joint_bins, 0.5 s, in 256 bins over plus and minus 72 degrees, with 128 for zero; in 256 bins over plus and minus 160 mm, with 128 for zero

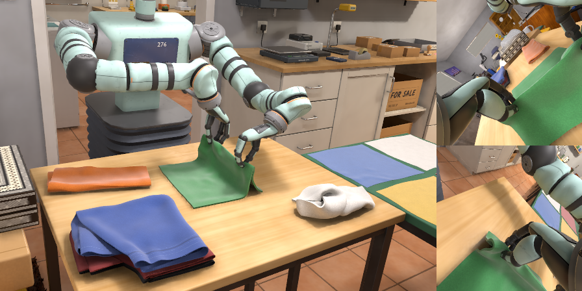R joints 90 31 -72 94 109 -79 14, 457 52 878, 0 -24 -97, 3 97 -24, 3, tips 12 34 103, 18 49 105, 3 50 104. L joints 67 20 -14 57 109 -101 -32, 620 52 879, 1 -24 -97, -4 97 -24, 2, tips 14 -34 103, 17 -48 104, 3 -49 104. Torso joints 192. Base. Camera 1412 -520 1311, -79 49 -37, 51 86 6

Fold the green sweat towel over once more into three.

136 131 123 128 139 116 133 0 128 128 128 128 128 128 128 128 128 127 123 133 127 130 135 121 1 128 128 128 128 128 128 128 128 128 128 128 128 128
